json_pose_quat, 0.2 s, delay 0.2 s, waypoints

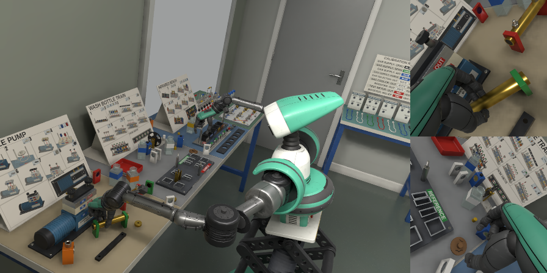R 581 -296 136, 0 0 -100, 83 55 0, 28, tips 15 17 125, 15 76 126, 6 44 74, -10 41 66, -21 39 60. L 581 484 51, 1 0 -100, -90 43 -1, 18, tips 15 -30 124, 23 -64 125, 7 -64 125, -9 -41 57, -21 -41 52. Base. Camera -20 1264 882, 31 -85 -42, -90 -41 17
{"right": {"position": [0.581, -0.296, 0.136], "rotation": [0.000, 0.474, 0.881, 0.000], "gripper": 0.028, "thumb": [0.015, 0.017, 0.125], "index": [0.015, 0.076, 0.126], "middle": [0.006, 0.044, 0.074], "ring": [-0.010, 0.041, 0.066], "little": [-0.021, 0.039, 0.060]}, "left": {"position": [0.581, 0.484, 0.051], "rotation": [0.006, -0.534, 0.845, -0.001], "gripper": 0.018, "thumb": [0.015, -0.030, 0.124], "index": [0.023, -0.064, 0.125], "middle": [0.007, -0.064, 0.125], "ring": [-0.009, -0.041, 0.057], "little": [-0.021, -0.041, 0.052]}, "base": [0.000, 0.000, 0.000]}

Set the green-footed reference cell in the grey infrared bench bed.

{"right": {"rotation": [0.003, 0.479, 0.878, 0.001], "thumb": [0.015, 0.018, 0.125], "middle": [0.006, 0.043, 0.075]}, "left": {"position": [0.581, 0.484, 0.068], "gripper": 0.004, "thumb": [0.017, -0.051, 0.116], "index": [0.022, -0.053, 0.122], "middle": [0.006, -0.055, 0.121], "ring": [-0.010, -0.043, 0.056], "little": [-0.021, -0.041, 0.051]}}
